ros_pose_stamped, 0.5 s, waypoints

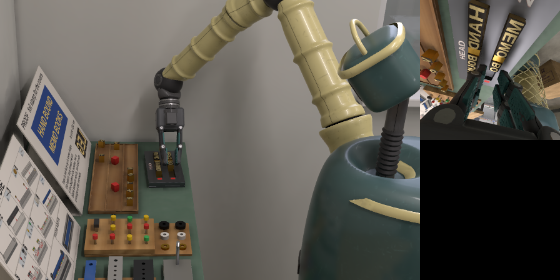R 604 -453 53, -19 54 -82, -94 -33 0, 24. Base. Camera 214 1326 997, 14 -89 -43, -98 -18 5
pose: {position: {x: 0.6035, y: -0.4532, z: 0.0526}, orientation: {x: -0.778, y: 0.552, z: 0.245, w: 0.174}}
gripper: {position: 0.0242}
base: {forward: 0.0000, left: 0.0000, turn_left: 0.000}

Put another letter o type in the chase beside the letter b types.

pose: {position: {x: 0.6244, y: -0.4292, z: 0.0792}, orientation: {x: -0.817, y: 0.500, z: 0.242, w: 0.154}}
